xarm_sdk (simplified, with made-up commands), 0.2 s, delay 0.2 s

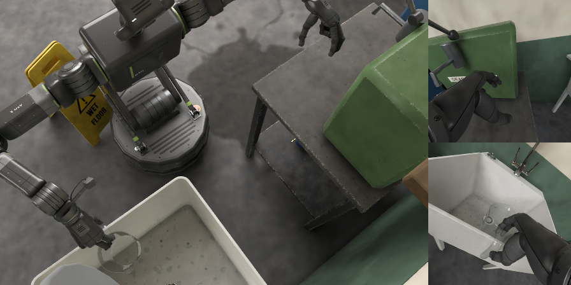R 506 -420 853, 3 13 -99, 100 -1 3, 42, tips 15 14 124, 23 71 126, 6 72 126, -10 43 56, -22 42 51. L 479 399 1078, 35 -37 -86, -90 -40 -19, 78, tips 15 0 124, 24 -93 125, 7 -93 125, -10 -40 66, -22 -39 59. Camera 811 -218 1978, -28 20 -94, 60 80 -1
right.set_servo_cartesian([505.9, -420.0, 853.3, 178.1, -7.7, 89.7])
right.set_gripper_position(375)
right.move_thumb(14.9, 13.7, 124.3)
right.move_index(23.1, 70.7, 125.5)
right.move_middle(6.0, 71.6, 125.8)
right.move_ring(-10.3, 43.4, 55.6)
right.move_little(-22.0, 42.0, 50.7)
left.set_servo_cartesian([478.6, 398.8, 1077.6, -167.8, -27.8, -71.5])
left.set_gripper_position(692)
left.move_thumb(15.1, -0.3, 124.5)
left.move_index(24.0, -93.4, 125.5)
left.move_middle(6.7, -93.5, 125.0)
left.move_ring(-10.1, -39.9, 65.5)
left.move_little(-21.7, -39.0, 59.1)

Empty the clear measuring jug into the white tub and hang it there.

right.set_servo_cartesian([505.9, -420.0, 852.8, 177.9, -7.7, 89.7])
right.set_gripper_position(426)
right.move_thumb(15.0, 10.7, 124.3)
right.move_index(23.2, 73.3, 125.6)
right.move_middle(6.3, 74.3, 125.9)
right.move_ring(-10.4, 43.7, 55.4)
right.move_little(-21.5, 41.9, 50.7)
left.set_servo_cartesian([478.8, 398.5, 1077.8, -167.8, -27.9, -71.5])
left.set_gripper_position(695)
left.move_thumb(15.2, -0.3, 124.5)
left.move_index(23.8, -93.0, 125.4)
left.move_middle(5.9, -93.5, 125.8)
left.move_ring(-10.1, -39.9, 65.7)
left.move_little(-21.4, -39.0, 59.2)
